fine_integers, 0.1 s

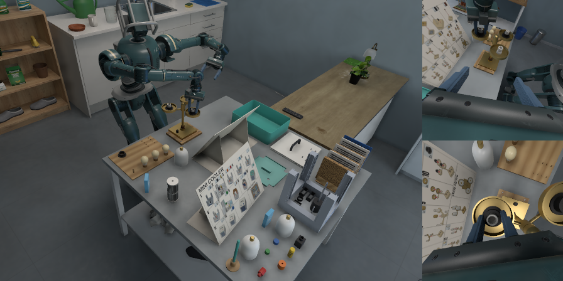R 525 -4 222, 11 -23 -97, -87 -50 2, 35. L 394 263 310, 14 -81 -57, -99 -17 0, 99. Base. Camera 1527 -1063 1193, -48 61 -63, 74 67 8
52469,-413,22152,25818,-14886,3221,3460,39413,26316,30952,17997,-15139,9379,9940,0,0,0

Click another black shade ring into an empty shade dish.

52470,-413,21094,25817,-14873,3214,0,39443,26317,30925,17997,-15135,9375,9940,2,10,2
